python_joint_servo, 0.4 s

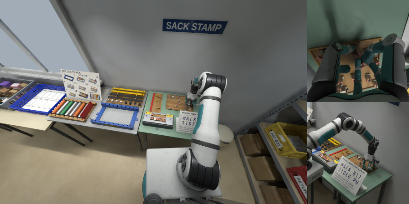R joints 18 59 74 -4 57 -124, 630 -205 33, -18 -1 -98, -31 95 5, 25, tips 0 -27 146, 26 -9 109, 10 14 147, -10 14 147, -26 -8 108. Torso joints 731. Base. Camera 19 183 851, 62 -2 -78, -3 -100 0
arm.servo_j([0.320, 1.027, 1.287, -0.076, 0.996, -2.167])
arm.gripper.move(0.025)
arm.move_thumb(0.000, -0.027, 0.146)
arm.move_index(0.026, -0.009, 0.109)
arm.move_middle(0.010, 0.014, 0.147)
arm.move_ring(-0.010, 0.014, 0.147)
arm.move_little(-0.026, -0.008, 0.108)
torso.move(0.731)
base.move(0.000, 0.000, 0.000)

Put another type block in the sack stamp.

arm.gripper.move(0.002)
arm.move_thumb(0.000, -0.019, 0.146)
arm.move_middle(0.005, 0.005, 0.145)
arm.move_ring(-0.004, 0.005, 0.145)
